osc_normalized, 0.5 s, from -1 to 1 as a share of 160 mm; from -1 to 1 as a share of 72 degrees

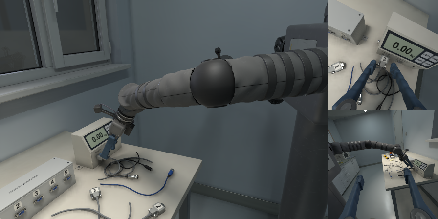R 355 -243 1091, 32 94 -10, 94 -33 -3, 124. L 754 74 877, 50 -14 -86, -7 -99 12, 44. Camera 436 782 1290, 13 -94 -33, -99 -13 -3

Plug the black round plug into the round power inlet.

[0.000, 0.000, 0.000, 0.000, 0.000, 0.000, -1.00, -0.189, 0.006, 0.098, -0.122, 0.180, 0.448, 0.28]
